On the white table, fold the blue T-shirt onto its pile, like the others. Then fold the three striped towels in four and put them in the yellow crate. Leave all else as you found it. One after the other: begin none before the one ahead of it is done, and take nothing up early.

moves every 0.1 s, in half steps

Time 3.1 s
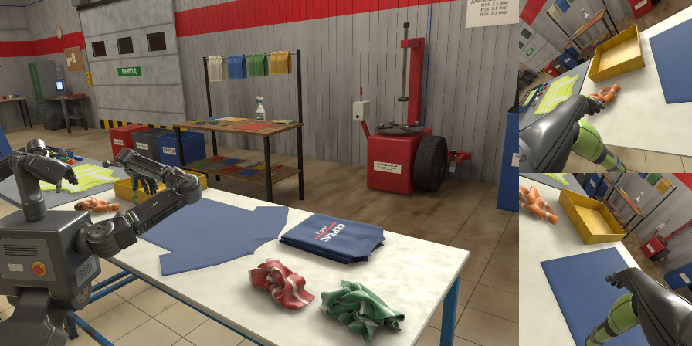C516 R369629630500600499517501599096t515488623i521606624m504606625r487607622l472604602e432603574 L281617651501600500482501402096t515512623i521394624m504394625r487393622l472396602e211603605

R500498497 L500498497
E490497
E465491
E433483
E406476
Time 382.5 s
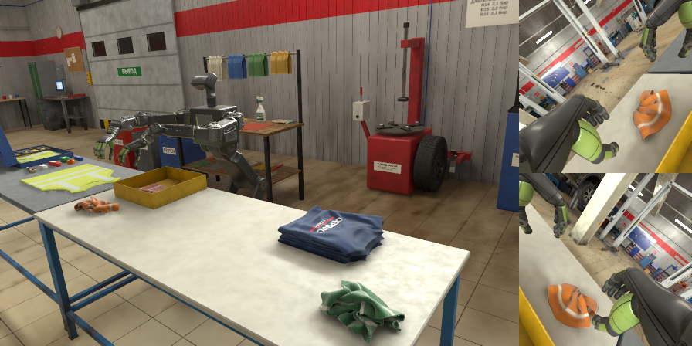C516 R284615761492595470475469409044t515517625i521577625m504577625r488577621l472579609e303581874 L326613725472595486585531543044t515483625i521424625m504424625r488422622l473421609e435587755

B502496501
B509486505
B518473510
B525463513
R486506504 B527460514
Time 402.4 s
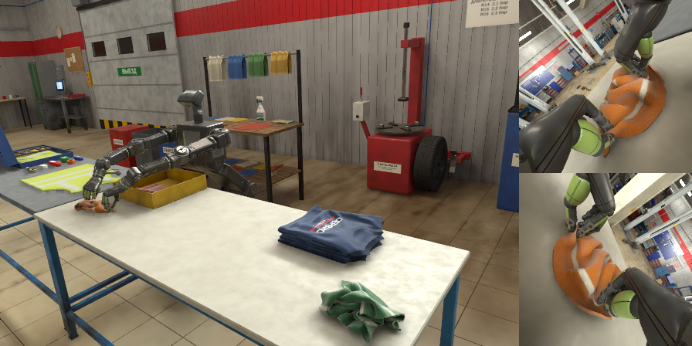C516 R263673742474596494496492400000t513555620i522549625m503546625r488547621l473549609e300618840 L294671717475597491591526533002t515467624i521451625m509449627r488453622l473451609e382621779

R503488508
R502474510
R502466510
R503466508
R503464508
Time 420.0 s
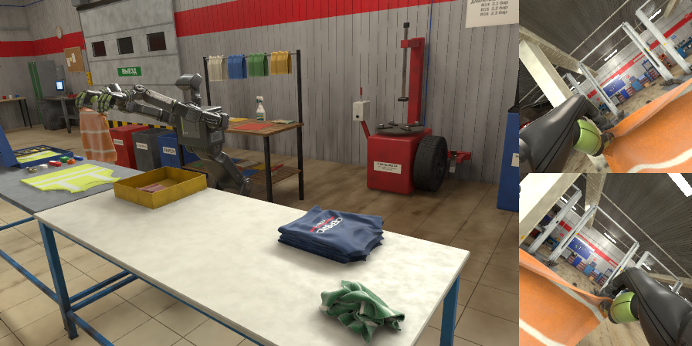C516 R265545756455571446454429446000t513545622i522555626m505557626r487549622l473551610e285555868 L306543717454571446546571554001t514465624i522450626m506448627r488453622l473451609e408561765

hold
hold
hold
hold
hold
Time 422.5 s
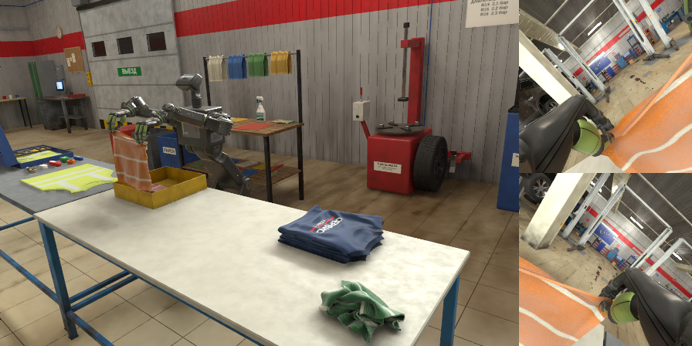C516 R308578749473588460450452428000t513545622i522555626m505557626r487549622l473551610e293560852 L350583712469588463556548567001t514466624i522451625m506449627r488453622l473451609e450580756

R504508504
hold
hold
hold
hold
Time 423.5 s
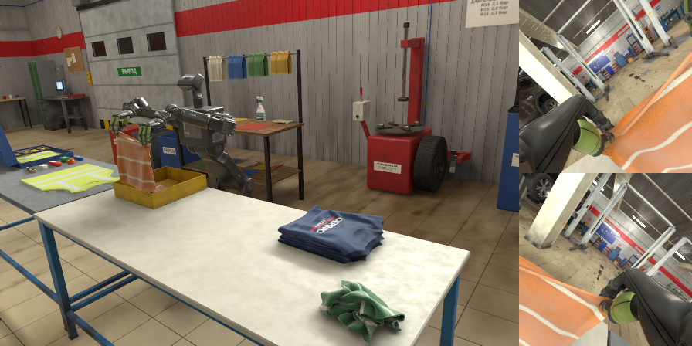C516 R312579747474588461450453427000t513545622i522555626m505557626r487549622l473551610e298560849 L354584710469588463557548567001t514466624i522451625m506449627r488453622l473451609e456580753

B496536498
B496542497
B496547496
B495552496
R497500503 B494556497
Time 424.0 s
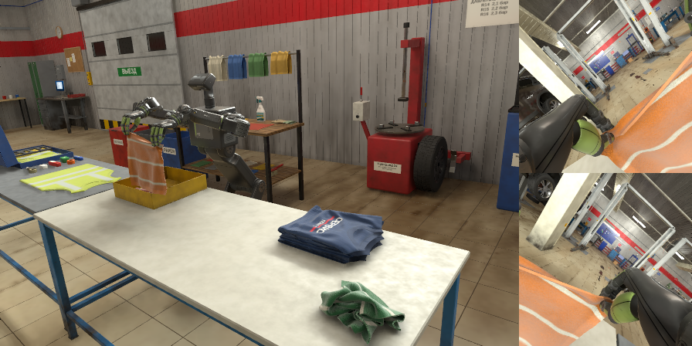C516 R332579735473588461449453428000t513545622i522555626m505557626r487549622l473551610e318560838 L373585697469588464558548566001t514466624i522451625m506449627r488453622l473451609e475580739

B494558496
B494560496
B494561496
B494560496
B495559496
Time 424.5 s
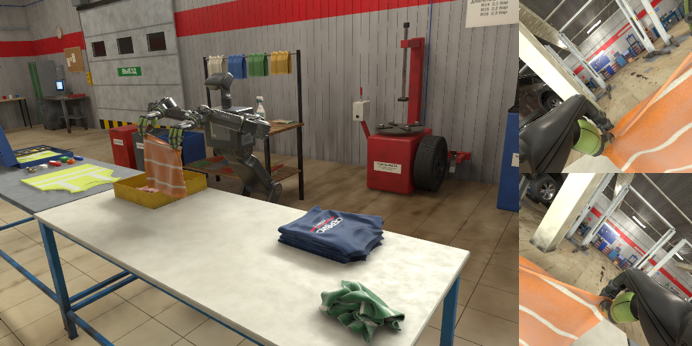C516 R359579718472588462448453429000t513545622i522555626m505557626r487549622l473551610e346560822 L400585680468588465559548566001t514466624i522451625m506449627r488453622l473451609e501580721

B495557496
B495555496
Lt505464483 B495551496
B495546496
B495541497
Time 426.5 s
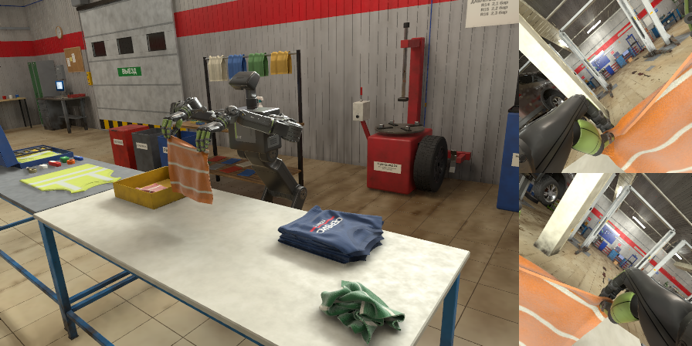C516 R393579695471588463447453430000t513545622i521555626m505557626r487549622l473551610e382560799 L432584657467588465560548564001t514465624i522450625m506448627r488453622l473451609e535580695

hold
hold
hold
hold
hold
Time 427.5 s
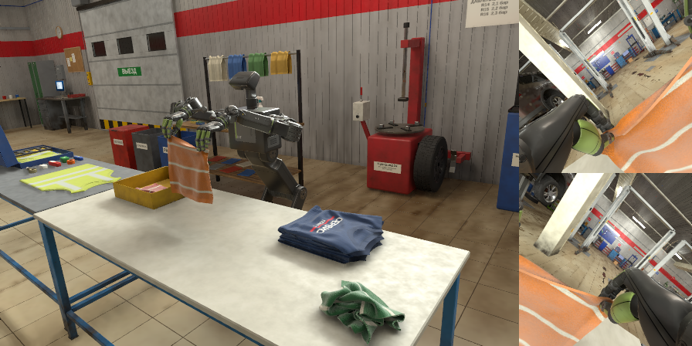C516 R393579695471588462447453430000t513545622i521555626m505557626r487549622l473551610e382560799 L432584657467588465560548564001t514465624i522450625m506448627r488453622l473451609e535580695

hold
hold
hold
hold
hold
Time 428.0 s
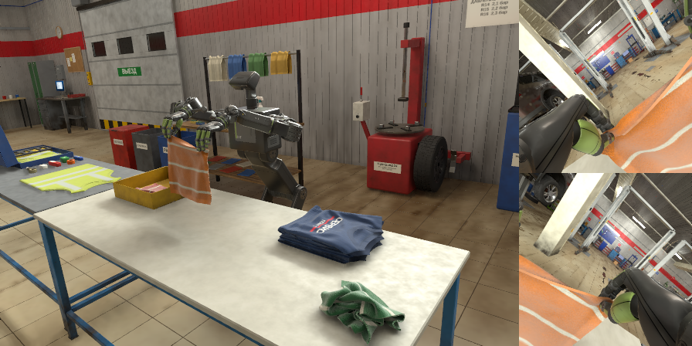C516 R393579695471588462447453430000t513545622i521555626m505557626r487549622l473551610e382560799 L432584657467588465560548564001t514465624i522450625m506448627r488453622l473451609e535580695

hold
hold
hold
hold
hold
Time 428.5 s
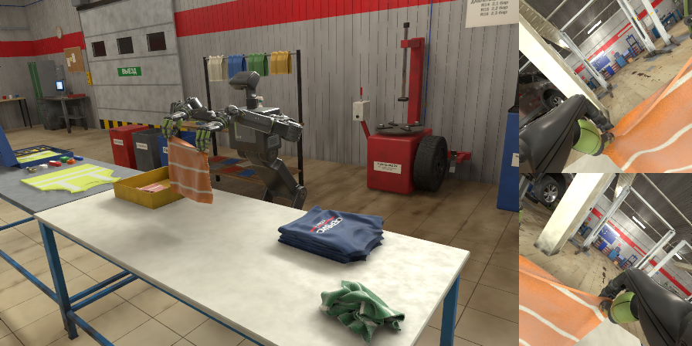C516 R393579695471588462447453430000t513545622i521555626m505557626r487549622l473551610e382560799 L432584657467588465560548564001t514465624i522450625m506448627r488453622l473451609e535580695

hold
hold
hold
hold
hold
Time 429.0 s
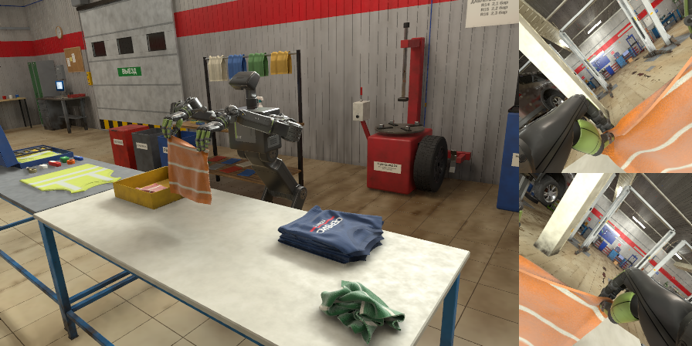C516 R393579695471588462447453430000t513545622i521555626m505557626r487549622l473551610e382560799 L432584657467588465560548564001t514465624i522450625m506448627r488453622l473451609e535580695

hold
hold
hold
hold
hold
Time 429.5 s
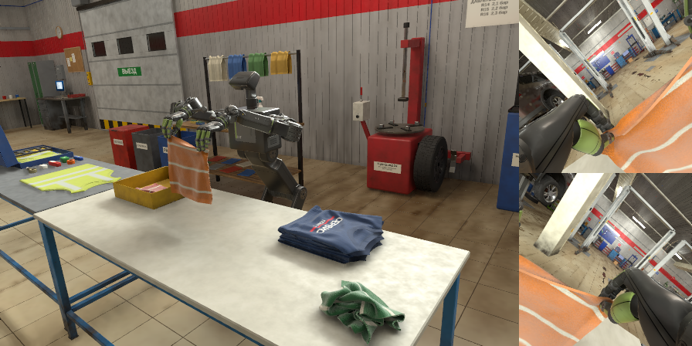C516 R393579695471588462447453430000t513545622i521555626m505557626r487549622l473551610e382560799 L432584657467588465560548564001t514465624i522450625m506448627r488453622l473451609e535580695

hold
hold
R494524501503500497500 L498526499503500497500
R491550495507500495500 L494552495505500494500
R491562492508500494500 L491564495506500492500
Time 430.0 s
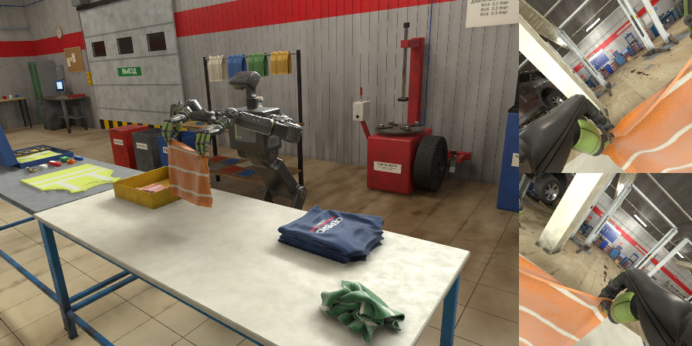C516 R392584695473589464446455429000t513545622i521555626m505557626r487549622l473551610e382563798 L432589656469589467561546565001t514465624i522450625m506449627r488453622l473451609e535582695

R492560491508500494500 L491564495506500492500
R494560492508500494500e500524490 L492560494506500492500
R495558493507500495500 L493558496506500492500
R495556493507500495500 L493558499506500492500
R495558496508498494500t506526486i498481491 L493556499506500492500
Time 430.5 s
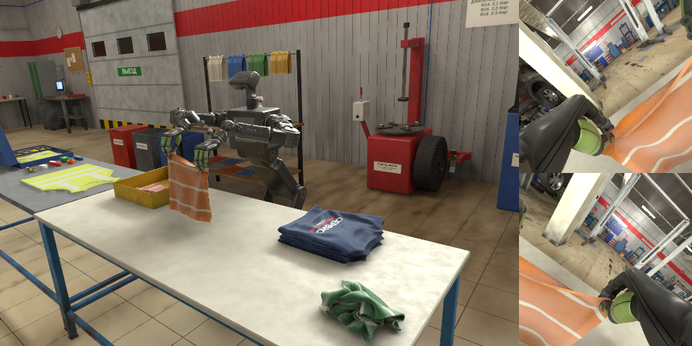C516 R391601692478593471443463426000t513545622i521555626m505557626r487549622l473551610e382570795 L429607654475593473563537568001t514466624i522451625m506449627r488453622l473451609e532588695

R502546504507498495500t505519491i499486494m500491496 L501546506508500494500e497510500
R508532515507500495500t503511496i497490496m500493497 L508532515507500495500e507502501
R515526520507500495500i495492497 L515524520504500495500
R515526520507500495500 L516526521505500494500
R515530520505500497500 L515528520505500494500
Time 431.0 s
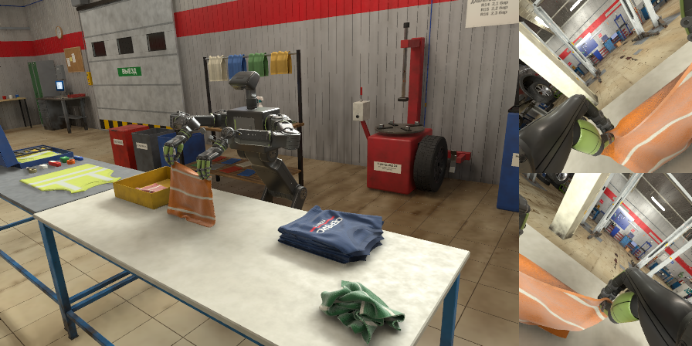C516 R393611694483596477442471424000t513545623i522555626m504557626r487549622l473551610e381575795 L432617657480596479565529570001t514466624i521451625m506449627r488453622l473451609e533590695

R513528521505500497500 L515528520505500494500
R520524527507500495500e496504505 L520522527505500494500
R524518533505500494500e495500506 L526516535507500495500
R529514537504500495500 L531514538505500497500
R529514537505500497500 L531514538504500495500
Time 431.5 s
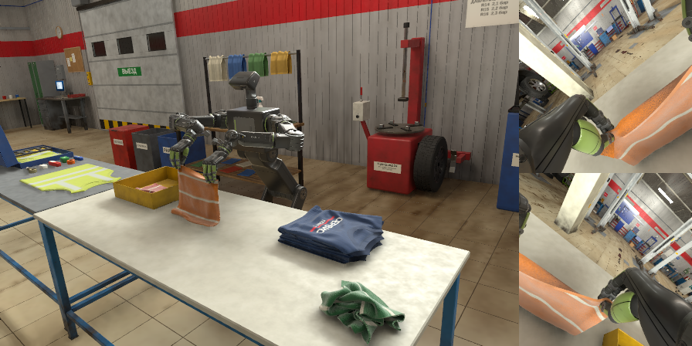C516 R399618702487597481441477422000t513545623i522555626m504557626r487549622l473551610e379576797 L438624665484597483566523571001t514466624i521451625m506449627r488453622l473451609e539591696

R529516537505500497500 L529516537505500494500
R527516536505500497500 L527516536505500494500
R527516536507500495500 L527516536504500495500
R527516536507500495500 L529514537505500497500
R529516537505500497500e497502503 L529514537507502495500
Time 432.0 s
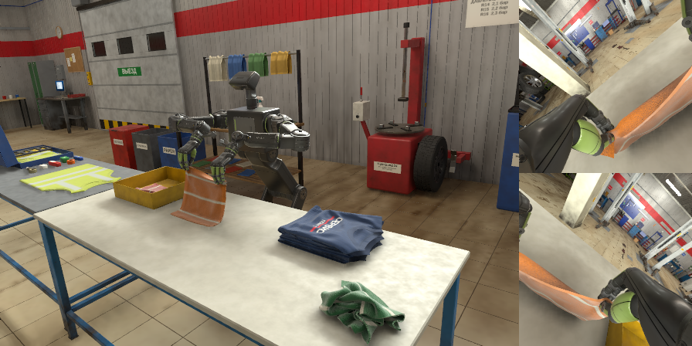C516 R407623711490599487440483421000t513545623i522555626m504557626r487549622l473551610e378579799 L446629674488598487567517572001t514466624i521451625m506449627r488453622l473451609e545593697

R529518537505500497500e497502503 L529516537505500494500
R526522535505500497500e500504500 L527522536505500494500
R524528533507500495500 L524528533505500494500
R524530533507500495500 L526528532505500494500
R526532532507500495500 L526530532507500495500
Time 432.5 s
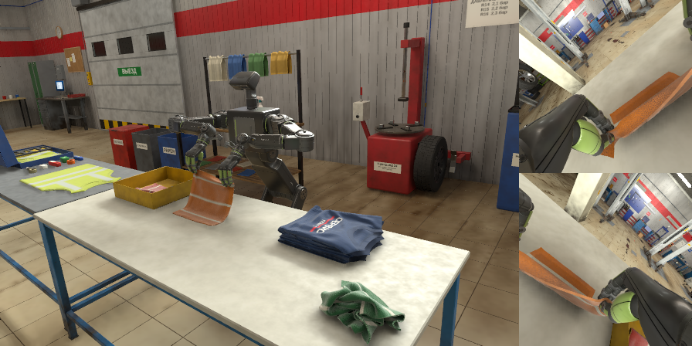C516 R415630720494599492440490421000t513545623i522555626m504557626r487549622l473551610e377581799 L454636683493599492568510573001t514466624i521451625m506449627r488453622l473451609e551594699

R526532532507500495500 L524530533507500495500
R524530533507500495500 L526530535505500494500e516502506
R524530533505500494500i499490496 L527528533504500495500e518500507
R526530532504500495500 L526528532504500495500e518504507
R526530532505500497500 L524530533507500495500e513504506
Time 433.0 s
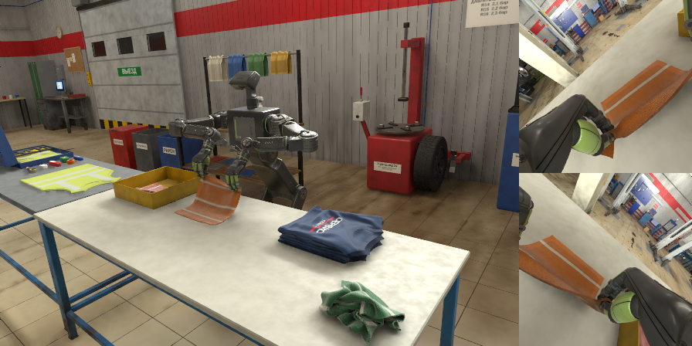C516 R422639729498600497439497421000t513545623i523555626m504557626r487549622l473551610e377586799 L461645692498600497568504573001t514466624i521451625m506449627r488453622l473451609e556595701

R524528530507500495500m500492497 L523528532507500495500
R515518520 L515516520
hold
Rt504512495
R500498503
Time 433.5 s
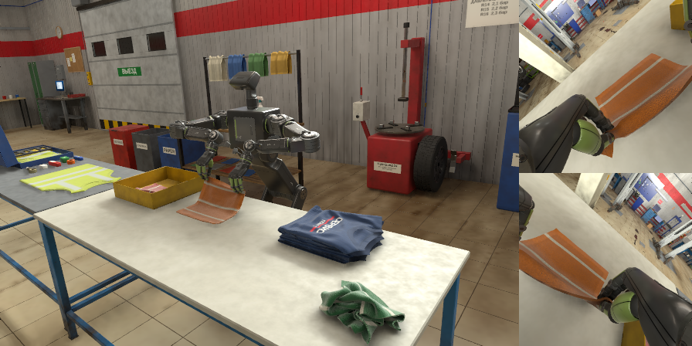C516 R426643733500600500439500420000t513545623i523555626m503557626r487549622l473551610e378588799 L464649696500600500568500573001t514466624i521451625m506449627r488453622l473451609e557596702

hold
hold
R499498504
hold
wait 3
R488504490501500498500 L491502492503500497500
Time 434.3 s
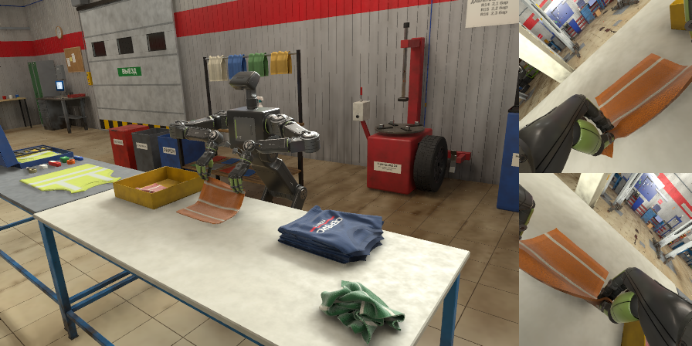C516 R425643733501600500440500420000t513544623i523555626m503557626r487549622l473551610e377588799 L464649696500600500568500573001t514466624i521451625m506449627r488453622l473451609e557596702

R477508478504500498500 L481508479504500495500
R473510473505500497500 L475510474504500495500
R475510471504500495500 L476508475504500495500
R475510474504500495500 L479508475504500495500
R475510474504500495500e504502495 L478508476504500495500
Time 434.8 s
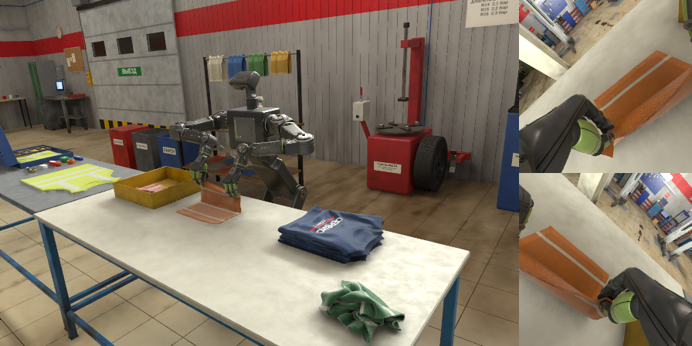C516 R418647725504600505440507421000t513544623i523555626m503557626r487549622l473551610e378590799 L458652688505600505568493573001t514466624i521451625m506449627r488453622l473451609e550597699

R473514473504500495500e504502495 L476510475504500495500
R470516470505500497500t504514494i498489495e505506494 L476512472504500495500
R469518469507500495500t504512495i498490496e508510491 L476514472505500494500
R472516469507500495500t504514495i498489496e509510489 L475512474505500494500
R472516469507500495500t505517492i498487495m501491496e513510485 L475512474505500494500
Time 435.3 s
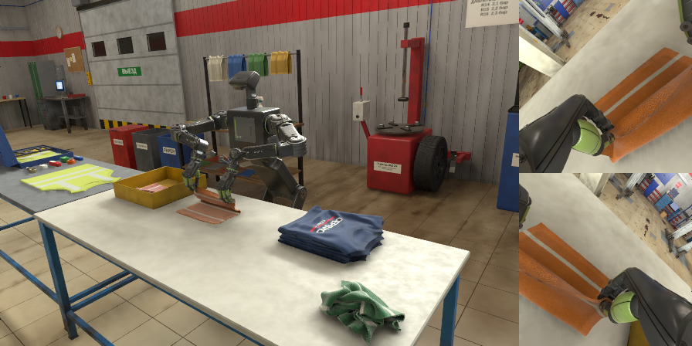C516 R411652716509599512440515421000t513544623i523555626m503557626r487549622l473551610e379592796 L451656681510599510568486572001t514466624i521451625m506449627r488453622l473451609e541599697

R472518469507500495500t505521490i497485493m501490495e515506482 L478512474505500494500
R473520473505500494500t504514494i498489495m501492496e515508482 L478512476505500494500
R477522478505500494500e514518486 L483514480508500494500
R478522479507500495500t505517493i499487495m501491497e517518486 L484516482508500494500
R481522479507500495500t504512495i498490496m501492497e522512477 L483516483505500494500
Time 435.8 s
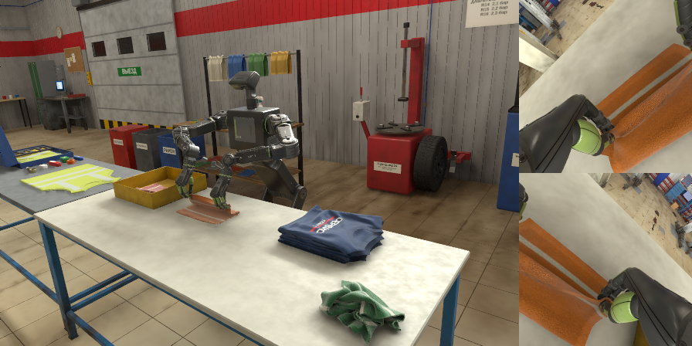C516 R405659708514597519441523422000t513545623i523555626m503557626r487549622l473551610e384595792 L446661674516597517567477571001t514466624i521451625m506449627r488453622l473451609e532600696

R479522478507502495500t504514495i498489496 L481516482505500494500
R480524481507500495500t504512495i498490496 L484514482505500494500
R483520483504500495500 L486510486504500495500
R486518489503500497500r500499500 L489510491504500495500
R489518491504500498500 L491510492504500495500
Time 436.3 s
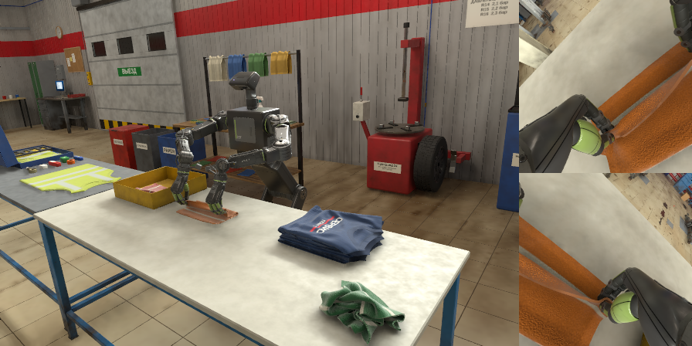C516 R400665703518595524442530424000t513544623i522555626m503556626r487548622l473551610e389598787 L442665670521595522565469569001t514466624i521451625m506449627r488453622l473451609e523602696

R489518491505500497500 L491512492503500497500
R491518490504500495500 L492512491503500497500
R491518492503500497500 L492510491504500495500
R494510498
L499500502
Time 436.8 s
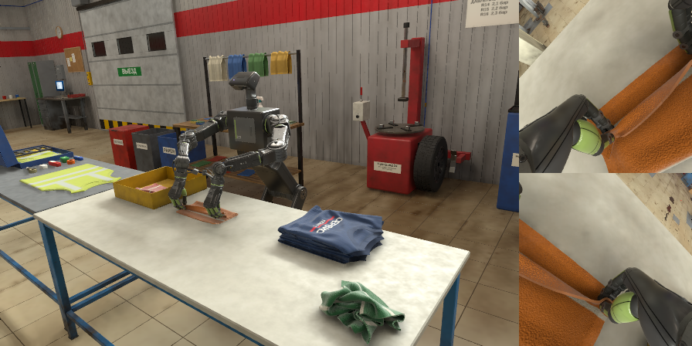C516 R398670701521594527443534425000t513544623i522555626m503556626r487548622l473551610e395601783 L440668668524594525564466568001t514466624i521451625m506449627r488453622l473451609e517603697

R499496504
hold
hold
hold
R499496502t504509496i498493497m501495497r500503500l499502500 L499496502t505468485i498517492m499510494r499497501l499497501
Rt503492501i499507500m500507500r499514501l497514502 L499494502t502488495i499498499m498493499r499485502l497489502
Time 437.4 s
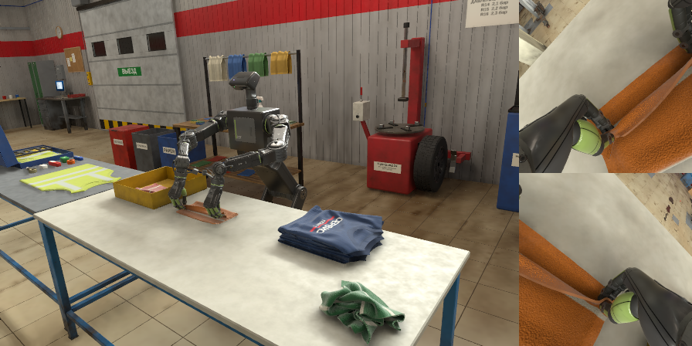C516 R398670701521594527443534425000t513544622i522555626m504557626r487550622l472552610e395601783 L440668668523594525564466569001t514466624i521451625m505449627r487451622l472449610e517603697

R499494502t502474502i499519500m500515499r499525501l497526501 L499492502t501512500i500476502m498475500r499467502l498471501
Rt502468502i499523500m501519499r500525500l501529499 Lt501523500i500472500m499473499r500471499l501470500
R500494503i500519500r502515499 L499494502t501527501i500476499m500480498r501482498
R500494503m500512500r501510499 L499494502t500514500i500486498m500490498r501493498l502491498
R500492503r500507499 L499492502499500502500t500504500i500494499m500496500
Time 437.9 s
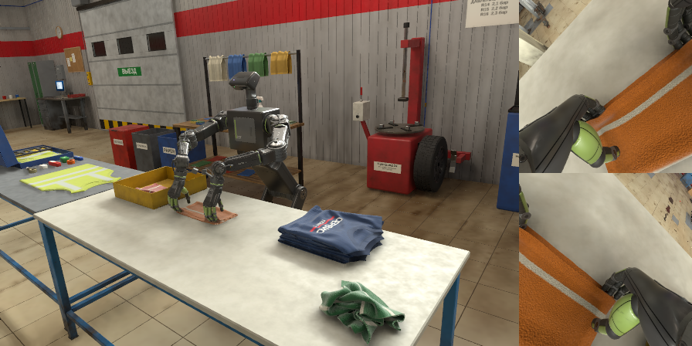C516 R398669700521594527443534425053t515512624i521581626m504580625r488579622l472584609e395601783 L440667667523594525564466569055t515489624i521419625m504419625r487418622l472417610e517603697

R500492503499500502500t500499500 L499492502i500498500
R500492503m500501500r500502500 L499492502497500503500t500499500
R500492503496500502500 L500492503
R497492503 L500492503497500500500
R499492504497500503500 L499490502496500502500
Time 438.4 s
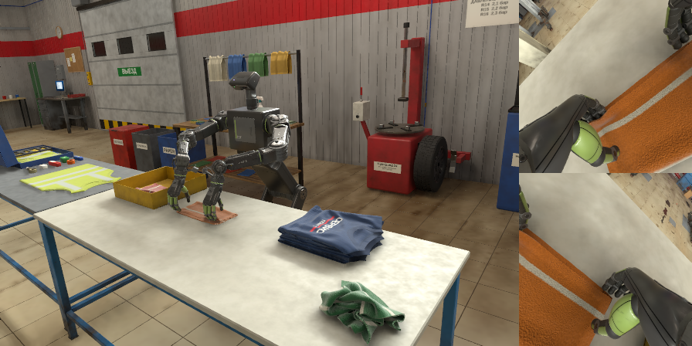C516 R397667700519595525443531424055t515512624i521581626m504582625r487582622l472584609e394600783 L440666667522595523565468569056t515488624i521418625m504418625r487417622l472416609e518603697

R503486505495500503500 L500484503496500505500
R507478511493500505500 L503478505495500506500
R507476514493500505500 L504476508492500506500
R508476512493500505500 L504476508492500506500
R507476511493500505500 L503476505495500506500e511486496
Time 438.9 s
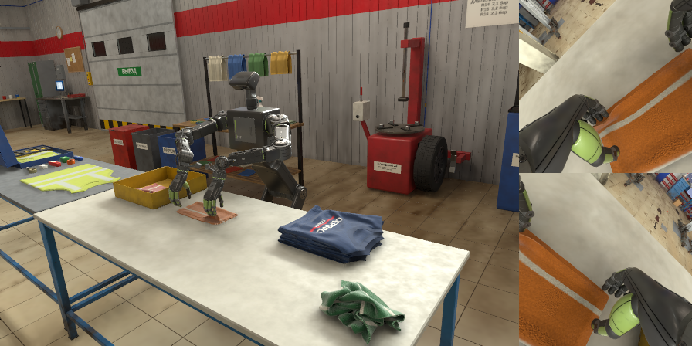C516 R399662702515597519441524423055t515512624i521581626m504582625r487582622l472584609e389598787 L440661668516597517567476571056t515488624i521418625m504418625r487417622l472416609e523601696

R508476512493500505500 L502476504495500506500
R507476514492500506500e484482513 L502476507493500505500
R508478512493500505500 L502478507493500505500
R504486508496500502500 L502484504496500505500
R502494504
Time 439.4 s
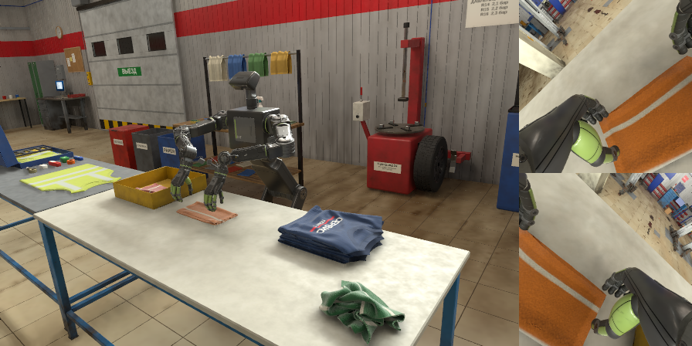C516 R400658704511598514441517422055t515512624i521581626m504582625r487582622l472584609e385594790 L441656668512599513568483572056t515488624i521418625m504418625r487417622l472416609e527598696

hold
hold
R489484522499492502500t500501500r500497500l500498500 L490496515500512500500t500495500i500505500m500505500r500505500l500505500
R480468540495482503500t501507500i500497500m500498500 L478492526499526502500
R475462549493480502500t500503500i500498500r500498500 L474488531499532502500i500502500m500501500
